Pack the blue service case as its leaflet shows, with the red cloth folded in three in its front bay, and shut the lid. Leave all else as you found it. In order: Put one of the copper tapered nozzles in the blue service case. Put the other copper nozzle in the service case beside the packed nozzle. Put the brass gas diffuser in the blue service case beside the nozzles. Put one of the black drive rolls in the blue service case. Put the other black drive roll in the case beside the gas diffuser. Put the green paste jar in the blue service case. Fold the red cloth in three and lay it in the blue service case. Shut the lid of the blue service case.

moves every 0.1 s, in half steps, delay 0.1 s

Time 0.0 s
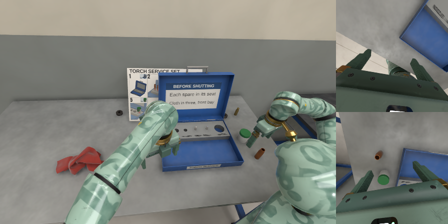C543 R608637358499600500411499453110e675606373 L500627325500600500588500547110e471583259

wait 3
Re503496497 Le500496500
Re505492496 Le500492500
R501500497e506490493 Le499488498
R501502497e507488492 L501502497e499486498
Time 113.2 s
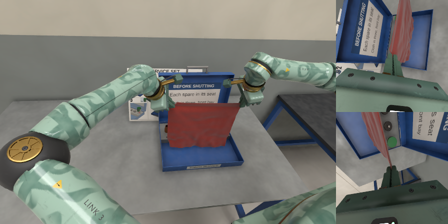C543 R583604379517594529486474595002e645558354 L510602371546578541506544410002e453559285

R501508511500500500500 L493506510e506496508
R505510467 L498508466499500503500
R507512439499500498500e513510500 L500510438498500501500
R510518431497502499500e516518501 L503518430496500502500
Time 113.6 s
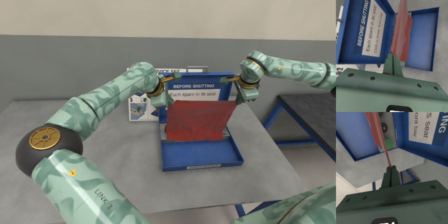C543 R583606385517594529486474595002e645559354 L509604376546579541505544410002e454560288

R510532431493502499500 L504530432495502503500
R510542431491502500500 L504540432492502502500
R510558430490502498500 L503558430489502501500
R508568437488502497500 L502568437489504501500
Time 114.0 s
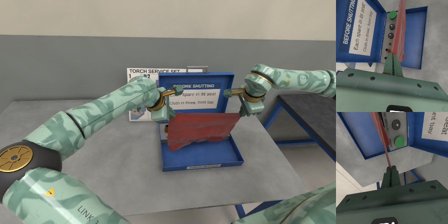C543 R584612371517595526487477596002e648564354 L511610362546580538505541409002e449561279

R506576469488502497500 L498576468489504501500e496522502
R503580505490500498500 L496578506490504502500e507526525
R498574545493500499500 L491574544492502502500e520530548
R493564567495500498500 L487564568495500503500e529534559
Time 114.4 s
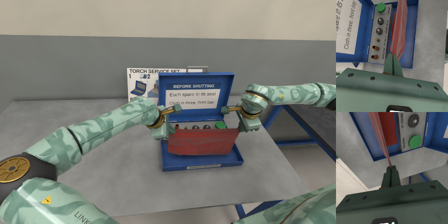C543 R585627364519596518487484598002e648574356 L512625356548582531503534406002e447566279

R491560577496502500500 L485560577496500502500
R491560577 L485558577497500503500
R494562578497500499500 L487562577497502503500
R494560569496502500500 L487562568498504505500
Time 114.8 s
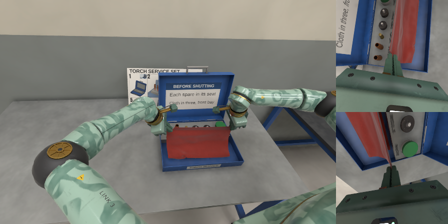C543 R583640379519597514488488599002e644581357 L510638370548583527502530405002e454575292

R499554527495506504500 L490556527497510512500
R505544482496510506500 L496548482497518521500e516498517
R509534456496512506500 L500540456496522526500e505486506
R509532447494512507500 L500538447495524527500
